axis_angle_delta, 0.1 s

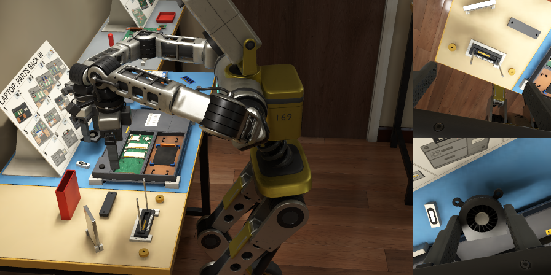R 510 -99 69, 0 0 -100, -39 -92 0, 54. L 380 302 270, 0 0 -100, 0 -100 0, 110. Base. Camera 206 1460 1054, -3 -83 -55, -100 6 -3

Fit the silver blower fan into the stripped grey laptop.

right position: -2.2 3.5 1.3; rotation: -0.02 0.00 -1.00 17.0; gripper: 4.4
base: 0.0 0.0 0.0
